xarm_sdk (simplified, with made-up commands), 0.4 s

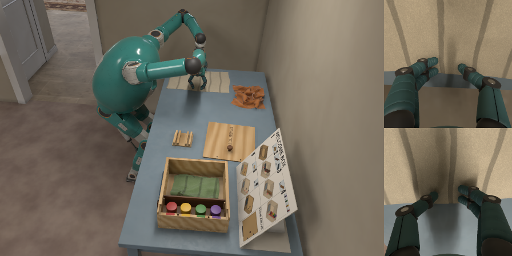R 412 48 17, 2 0 -100, 100 6 2, 38, tips 0 -28 146, 12 27 147, -12 27 147. L 394 270 19, 0 0 -100, -100 -7 0, 37, tips 0 28 145, 12 -27 147, -12 -27 147. Base. Camera 581 -1683 1090, -9 77 -63, 99 14 4
right.set_servo_cartesian([412.5, 48.1, 17.5, 179.0, 0.2, 93.2])
right.set_gripper_position(253)
right.move_thumb(0.0, -27.7, 145.6)
right.move_index(11.5, 26.9, 146.7)
right.move_middle(-11.5, 27.0, 146.6)
left.set_servo_cartesian([393.6, 270.0, 19.3, -179.8, 0.2, -86.1])
left.set_gripper_position(251)
left.move_thumb(0.0, 27.8, 145.4)
left.move_index(11.5, -26.6, 146.6)
left.move_middle(-11.5, -26.5, 146.6)
base.move(0.0, 0.0, 0.0)

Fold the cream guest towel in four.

right.set_servo_cartesian([412.3, 47.5, 12.3, 178.8, 0.1, 93.2])
right.set_gripper_position(254)
right.move_thumb(0.0, -28.0, 145.7)
right.move_index(11.5, 26.1, 146.6)
right.move_middle(-11.5, 26.7, 146.5)
left.set_servo_cartesian([393.4, 269.8, 14.1, -179.7, 0.1, -86.1])
left.set_gripper_position(256)
left.move_thumb(0.0, 27.5, 145.3)
left.move_index(11.5, -26.8, 146.5)
left.move_middle(-11.5, -27.6, 146.4)
base.move(0.0, -0.1, 0.0)
